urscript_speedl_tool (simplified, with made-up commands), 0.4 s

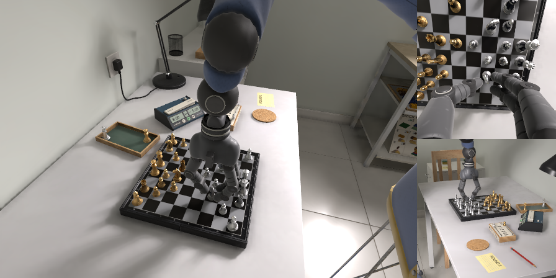R 27 471 398, 1 100 0, 97 -1 -25, 16, tips 0 -20 176, 15 18 178, -15 18 178. Camera 532, 2 62 79, 100 -4 0

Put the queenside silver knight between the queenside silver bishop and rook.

speedl(in_tool([-0.001, -0.001, 0.005, 0.00, 0.00, 0.00]), a=5)
rq_move(233)
set_thumb([0.000, 0.006, 0.001])
set_index([0.000, -0.006, 0.000])
set_middle([0.000, 0.000, 0.000])
